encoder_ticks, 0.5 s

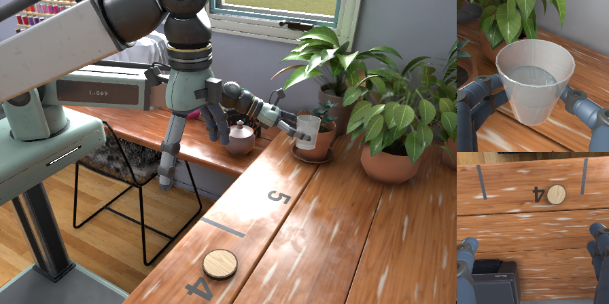R joints -23 113 259 0 -113 -67, 624 75 380, 0 0 -100, 0 100 0, 126, tips 0 -75 146, 12 74 147, -12 74 147. L joints 43 81 106 57 -28 37, 646 590 176, 88 28 -39, 37 -91 17, 55, tips 0 37 145, 12 -36 146, -12 -34 147. Torso joints 587. Camera 903 -306 688, -42 73 -54, 87 50 0
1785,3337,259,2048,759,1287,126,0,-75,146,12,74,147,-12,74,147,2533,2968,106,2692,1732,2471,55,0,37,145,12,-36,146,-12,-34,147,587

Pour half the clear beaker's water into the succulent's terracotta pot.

1785,3337,259,2048,759,1287,126,0,-75,146,12,74,147,-12,74,147,2530,3008,135,2438,1715,2931,40,0,21,142,12,-23,144,-12,-22,145,587
